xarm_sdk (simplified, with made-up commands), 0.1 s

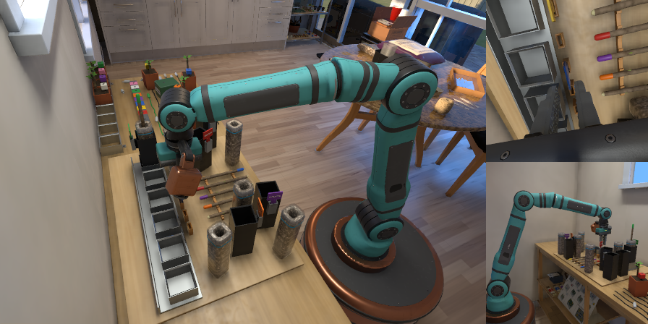R 802 58 908, 4 2 -100, -93 -36 -5, 20. Camera 696 626 1490, -9 -74 -67, -100 5 8
arm.set_servo_cartesian([801.7, 58.5, 908.0, -177.3, 0.0, -69.1])
arm.set_gripper_position(158)

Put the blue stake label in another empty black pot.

arm.set_servo_cartesian([803.6, 58.1, 876.5, -177.4, 0.0, -69.6])
